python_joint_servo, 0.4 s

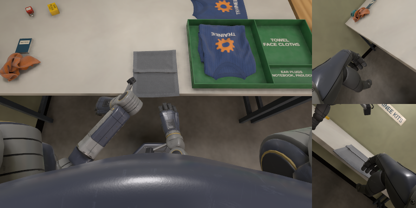R joints -10 -37 -26 94 -119 -28 115, 304 -31 50, 53 10 -84, 83 15 54, 40, tips 15 19 125, 21 74 125, 4 74 125, -13 75 122, -28 77 109. L joints -70 -11 32 100 -35 -106 108, 329 214 57, 3 10 -99, -25 -96 -10, 40, tips 15 -20 125, 21 -74 125, 4 -74 125, -13 -75 122, -28 -76 109. Torso joints 701. Base. Head 0 69. Camera 88 0 736, 36 0 -93, 0 -100 0
right.servo_j([-0.173, -0.647, -0.450, 1.639, -2.083, -0.488, 1.999])
right.gripper.move(0.040)
right.move_thumb(0.015, 0.019, 0.125)
right.move_index(0.021, 0.074, 0.125)
right.move_middle(0.004, 0.074, 0.125)
right.move_ring(-0.013, 0.075, 0.122)
right.move_little(-0.028, 0.077, 0.109)
left.servo_j([-1.218, -0.193, 0.562, 1.740, -0.603, -1.845, 1.879])
left.gripper.move(0.040)
left.move_thumb(0.015, -0.020, 0.125)
left.move_index(0.021, -0.074, 0.125)
left.move_middle(0.004, -0.074, 0.125)
left.move_ring(-0.013, -0.075, 0.122)
left.move_little(-0.028, -0.076, 0.109)
torso.move(0.701)
base.move(0.000, 0.000, 0.000)
head.move(0.000, 1.199)

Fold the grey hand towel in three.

right.servo_j([-0.164, -0.656, -0.454, 1.656, -2.080, -0.480, 1.986])
right.move_ring(-0.013, 0.075, 0.121)
left.servo_j([-1.218, -0.191, 0.565, 1.750, -0.606, -1.853, 1.869])
left.move_index(0.021, -0.075, 0.125)
left.move_ring(-0.013, -0.074, 0.122)
left.move_little(-0.028, -0.077, 0.109)
torso.move(0.684)
head.move(0.001, 1.197)
